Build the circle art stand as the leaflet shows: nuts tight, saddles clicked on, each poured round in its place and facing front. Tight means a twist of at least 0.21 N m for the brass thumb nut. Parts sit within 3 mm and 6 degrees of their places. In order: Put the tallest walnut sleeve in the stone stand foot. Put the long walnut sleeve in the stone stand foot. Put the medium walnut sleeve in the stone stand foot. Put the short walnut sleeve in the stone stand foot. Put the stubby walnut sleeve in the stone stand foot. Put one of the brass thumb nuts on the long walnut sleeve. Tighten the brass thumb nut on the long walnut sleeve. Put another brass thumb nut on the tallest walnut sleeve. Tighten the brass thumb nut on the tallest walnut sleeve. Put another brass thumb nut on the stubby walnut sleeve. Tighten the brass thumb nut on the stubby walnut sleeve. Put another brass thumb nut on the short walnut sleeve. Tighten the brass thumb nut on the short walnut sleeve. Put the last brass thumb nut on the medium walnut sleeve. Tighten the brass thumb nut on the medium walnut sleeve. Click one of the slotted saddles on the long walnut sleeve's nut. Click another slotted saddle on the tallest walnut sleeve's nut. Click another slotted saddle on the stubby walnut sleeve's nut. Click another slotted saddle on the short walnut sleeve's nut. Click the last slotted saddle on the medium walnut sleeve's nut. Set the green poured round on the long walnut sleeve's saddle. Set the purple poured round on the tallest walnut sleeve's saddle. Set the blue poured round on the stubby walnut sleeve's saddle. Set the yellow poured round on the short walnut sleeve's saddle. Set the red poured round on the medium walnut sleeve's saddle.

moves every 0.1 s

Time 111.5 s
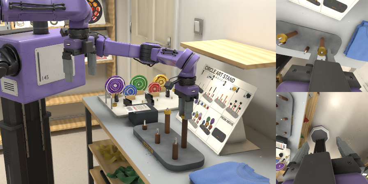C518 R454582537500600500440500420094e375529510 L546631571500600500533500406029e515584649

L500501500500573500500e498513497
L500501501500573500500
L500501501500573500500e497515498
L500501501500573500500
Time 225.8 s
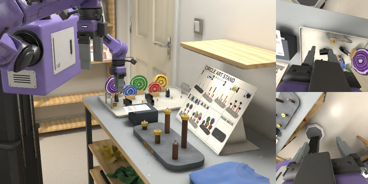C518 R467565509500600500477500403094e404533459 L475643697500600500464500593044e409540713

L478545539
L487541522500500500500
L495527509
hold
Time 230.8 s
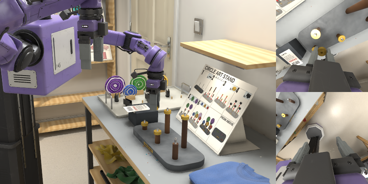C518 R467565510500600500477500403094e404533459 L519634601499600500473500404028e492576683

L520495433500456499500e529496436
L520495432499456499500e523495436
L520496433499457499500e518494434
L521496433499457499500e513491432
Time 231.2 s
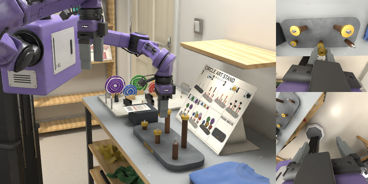C518 R467565510500600500477500403094e404533459 L526632578499600501522501403028e501575661

L521496433499457499500e507491431
L521496434499457499500e501491429
L519496436499459499500e495490429
L517496446499465499500e491492438
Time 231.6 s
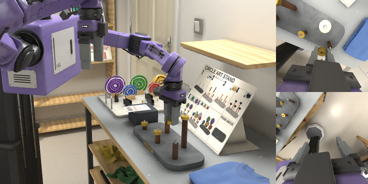C518 R467565510500600500477500403094e404533459 L532631556499600501565502424028e503571636

L513497459499473499500
L508498477499484499500
L505499490499492499500
hold
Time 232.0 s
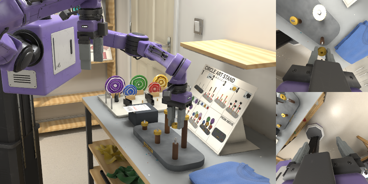C518 R467565509500600500477500403094e404533459 L535630548500600501578501437028e500570623

hold
hold
hold
L500512501500499500500
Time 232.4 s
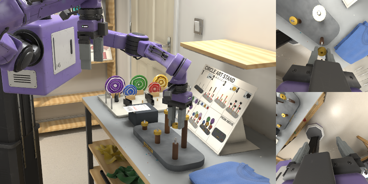C518 R467565510500600500477500403094e404533459 L535630548500600500578500438028e500570623

L500524502
L500530503500498500500
L500527502499499500500e497516501
L500521501
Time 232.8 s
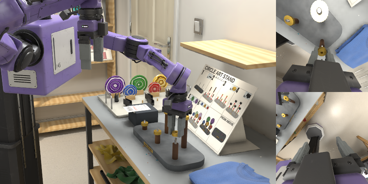C518 R467565510500600500477500403094e404533459 L535638548500600500579500439028e499573623

L500515500
L500509500
hold
hold
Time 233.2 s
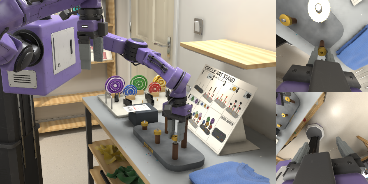C518 R467565510500600500477500403094e404533459 L535642548500600500579500439028e498576623

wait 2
L500503500
L500506500
L500510500
L500510500500504500500
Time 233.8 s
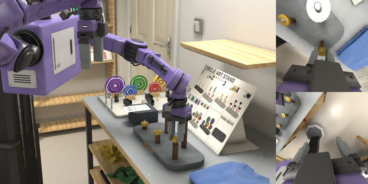C518 R467565510500600500477500403094e404533459 L535644548500600500579500439028e498576623

L500507500500523500500
L500504500500546500500e498505498
L500501500500563499500e498508500
L500501500500570500500
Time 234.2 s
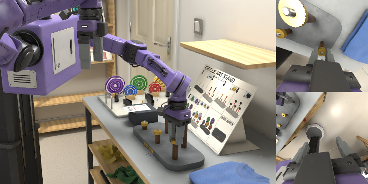C518 R467564510500600500477500403094e404533459 L535646548500600500557500418027e497578622

L500501500500572500500
L500501500500573500500e498505500
L500501500500573500500
L500501501500573500500e498507500
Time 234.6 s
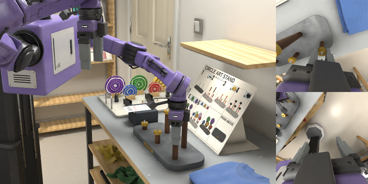C518 R467565509500600500477500403094e404533459 L535646548500600500469500405027e497579622

L500501501500573500500
L500501501500573500500e498506500
L500501501500572500500
L500501501500572500500e498506500
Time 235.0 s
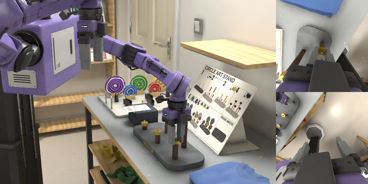C518 R467565509500600500477500403094e404533459 L535646548500600500408500460027e496581622

L500501501500572500500
L500501501500573500500e498506500
L500502501500573500500
L501502501500573500500e498505500
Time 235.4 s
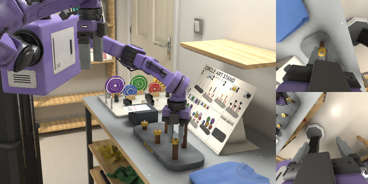C518 R467565509500600500477500403094e404533459 L535646548500600500405500531027e496582622

L501502501500573500500
L501502501500573500500e498505500
L501502501500573500500
L501502501500572500500e498505500
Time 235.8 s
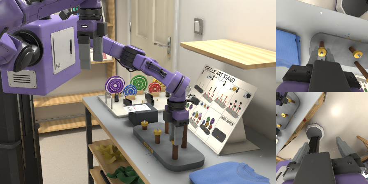C518 R467564510500600500477500403094e404533459 L535646548500600500470500595027e495583622

L501502501500572500500
L501502501500572500500e498505500
L501502500500573500500
L501502500500573500500e498504499
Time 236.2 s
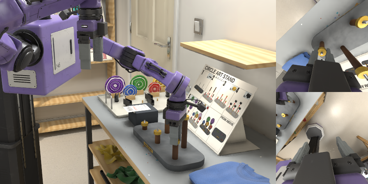C518 R467564510500600500477500403094e404533459 L535646548500600500550500587027e495584622

L501502500500573500500
L501502500500569500500e498504499
L501502500500549500500
L501502500500527500500
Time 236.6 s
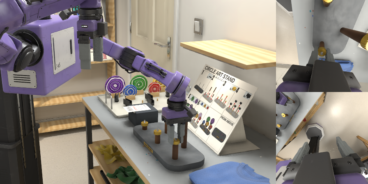C518 R467564510500600500477500403094e404533459 L535646548500600500594500533027e495585621

hold
hold
hold
hold
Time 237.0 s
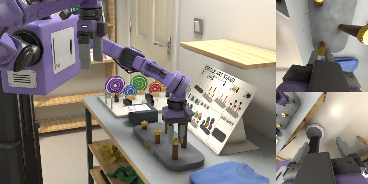C518 R467564510500600500477500403094e404533459 L535646548500600500598500518027e495585621

L501502500500499500511
hold
hold
hold
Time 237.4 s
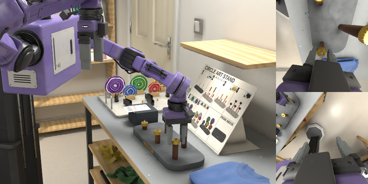C518 R467565509500600500477500403094e404533459 L535647548500600500598500519038e495585621

L499499500500488500500
L499499500500465500500e501499500
L500499500500444500500
L500500500500432500500e501499501
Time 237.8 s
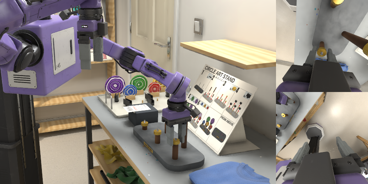C518 R467565510500600500477500403094e404533459 L535646548500600500588500547038e495584621

L501499500500429500500
L500499500500428500500e500499500
L500499500500427500500
L499500500500427500500e500499500
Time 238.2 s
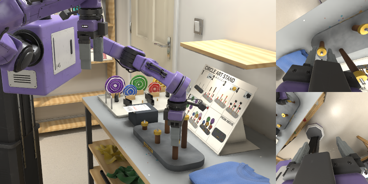C518 R467564510500600500477500403094e404533459 L535646548500600500514500599038e495584622

L500500500500427500500
L500500500500428500500e501499500
L500500501500428500500
L500499500500428500500e501499500
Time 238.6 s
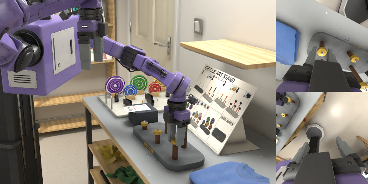C518 R467565509500600500477500403094e404533459 L535646548500600500436500577038e496583622

L500499500500427500500
L500499500500427500500e500498500
L500499500500427500500
L499500500500428501500e500497501
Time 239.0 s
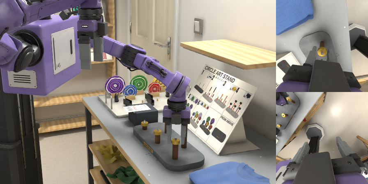C518 R467564510500600500477500403094e404533459 L535646548501600500400501504038e496582622

L500500500500428501500
L500500500500427501500e500497500
L500499500500427500500
L499499501500427500500e502497501
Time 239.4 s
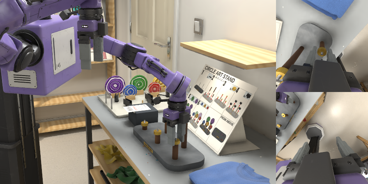C518 R467565510500600500477500403094e404533459 L535646548500600500430500429038e496580622

L500499501500428500500
L500500501500428500500e501497500
L500500500500428500500
L500500500500427500500e501497500
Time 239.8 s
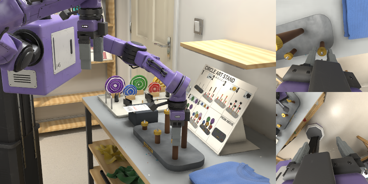C518 R467564510500600500477500403094e404533459 L535646548500600500506500400038e497579622

L500499500500427500500
L500499500500427500500e501497500
L500499500500440500500
L500500500500462500500
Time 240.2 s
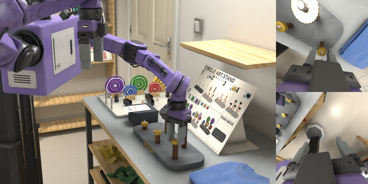C518 R467565510500600500477500403094e404533459 L535646548500600500574500433038e497577622

hold
hold
L500500500500500500492
hold
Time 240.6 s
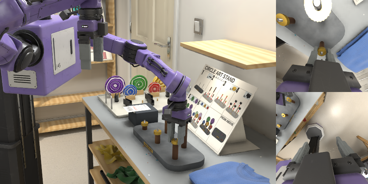C518 R467565510500600500477500403094e404533459 L535646548500600500579500439030e498577622

L500500500500500500492
hold
hold
hold
L500499500499513500492
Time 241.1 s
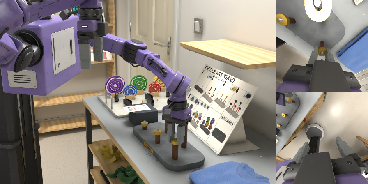C518 R467564510500600500477500403094e404533459 L535646548500600500579500439027e498577622

L500500500499535500500e500503502
L500500500500556500500
L500500500500568500500e497508501
L500500500500571500500
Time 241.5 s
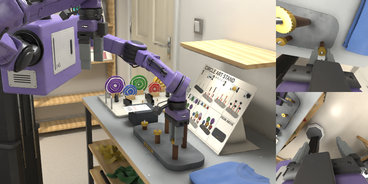C518 R467565510500600500477500403094e404533459 L535646548500600500530500405027e497578622

L500500500500572500500
L500500500500573500500e498505501
L500500500500573500500
L500500500500573500500e498506501
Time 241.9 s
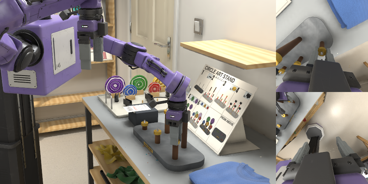C518 R467565509500600500477500403094e404533459 L535646548500600500459500409027e497580622

L500500501500572500500
L500500501500573500500e498507500
L500500501500573500500
L500500501500573500500
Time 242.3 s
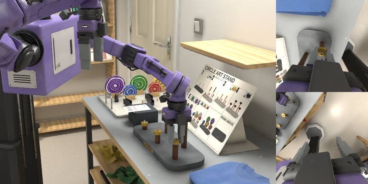C518 R467565509500600500477500403094e404533459 L535646548500600500402500480027e496581622

L500500501500572500500e499504499
L500500501500572500500
L501500501500572500500e498505499
L501500501500573500500
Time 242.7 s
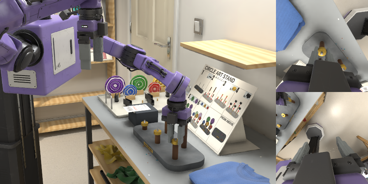C518 R467564509500600500477500403094e404533459 L535646548500600500419500559027e496582622

L501500501500573500500e498504499
L501500501500573500500
L501500501500573500500e498505499
L501500501500572500500
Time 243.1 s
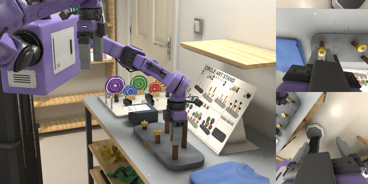C518 R467565509500600500477500403094e404533459 L535646548500600500490500599027e495583622

L501500501500572500500e498504499
L501500500500573500500
L501500500500573500500e498503498
L501500500500573500500
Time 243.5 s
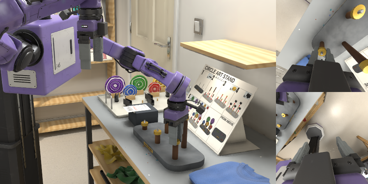C518 R467564510500600500477500403094e404533459 L535646548500600500567500574027e495584621

L501500500500572500500e498503500
L501500500500560500500
L501500500500538500500
hold
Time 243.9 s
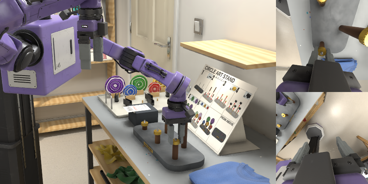C518 R467564510500600500477500403094e404533459 L535646548500600500598500520027e495585621

hold
hold
hold
L501500500500500500511
hold
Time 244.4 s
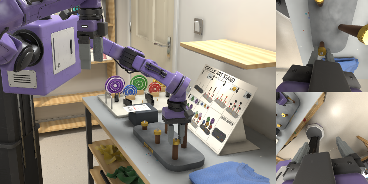C518 R467564510500600500477500403094e404533459 L535646548500600500598500518027e495585621

hold
hold
L499499500500487500500
L499499500500465500500e499501502
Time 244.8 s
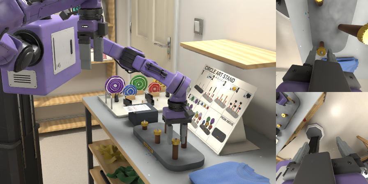C518 R467565510500600500477500403094e404533459 L535646548500600500598500521038e495584621

L500500500500444500500
L500500500500432500500e499501502
L500500500500428500500
L500500500500427500500e500499503
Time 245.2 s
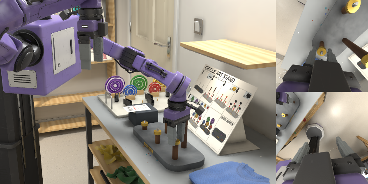C518 R467565510500600500477500403094e404533459 L535646548500600500570500571038e495584621

L500500500500427500500
L500500500500427500500e501498501
L500499500500428500500
L500500501500428500500e501500500
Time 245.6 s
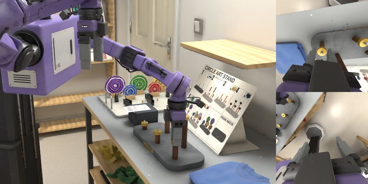C518 R467565510500600500477500403094e404533459 L535646548500600500483500599038e495583622

L500500500500428500500
L499500500500427500500e501499499
L499500500500427500500
L500500500500427500500e501497499
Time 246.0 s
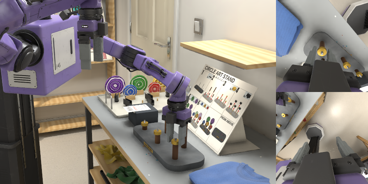C518 R467565510500600500477500403094e404533459 L535646548500600500422500562038e496583622

L500499500500428500500
L500500500500428501500e500498499
L500500500500428501500
L500500501500427501500e501498500
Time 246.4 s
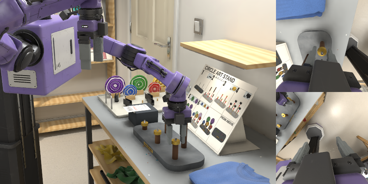C518 R467565510500600500477500403094e404533459 L535646548500600500404500473038e496581622

L500499500500427500500
L500499501500427500500e501497501
L500500500500428500500
L500500500500428500500e500497500
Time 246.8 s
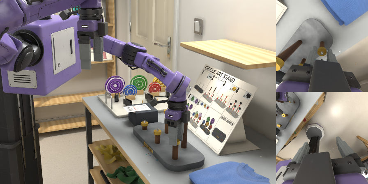C518 R467564510500600500477500403094e404533459 L535646548500600500455500410038e497580622

L500500500500427500500
L500500500500427500500e501497500
L500500500500427500500
L500500501500428500500e501497501
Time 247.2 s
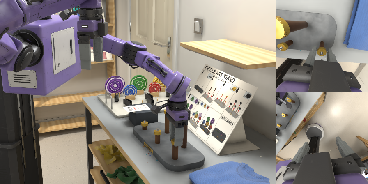C518 R467565509500600500477500403094e404533459 L535646548500600500527500404038e497578622

L500499500500440500500
L499500500500462500500
L500500500
hold
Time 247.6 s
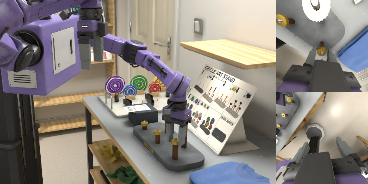C518 R467565510500600500477500403094e404533459 L535646548500600500579500439038e497577622

L500500501499500500492
hold
L500500500500500500492
hold
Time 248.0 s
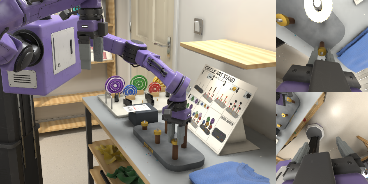C518 R467565510500600500477500403094e404533459 L535646548500600500579500439028e498577622

hold
hold
L500499500500513500492
L500499500500535500500e499504501
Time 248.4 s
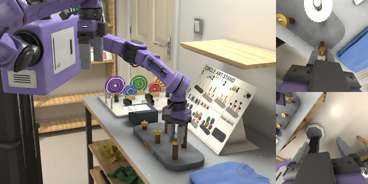C518 R467565510500600500477500403094e404533459 L535646548500600500578500438027e497577622

L500500500500556500500
L500500500500568500500e498507501
L500500500500571500500
L500500500500572500500e498506500
